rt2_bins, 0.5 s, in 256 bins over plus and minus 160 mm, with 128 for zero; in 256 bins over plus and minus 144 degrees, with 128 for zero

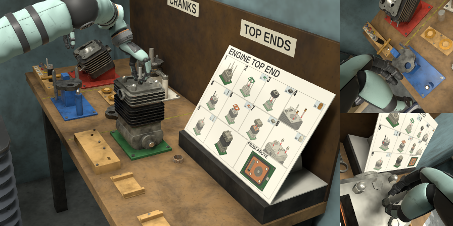R 577 -72 1010, 0 0 -100, 49 -87 0, 9, tips 10 28 104, 20 52 105, 5 48 104. L 455 230 1047, -1 -42 -91, 0 -91 42, 32, tips 13 -16 105, 20 -61 105, 5 -62 105. Base. Camera 96 -1165 1477, 42 79 -44, 89 -46 2

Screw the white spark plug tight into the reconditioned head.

0 128 128 128 128 128 128 187 129 122 128 128 132 129 128 136 129 128 128 128 128 128 128 152 128 128 128 128 128 128 128 128 128 128 128 128
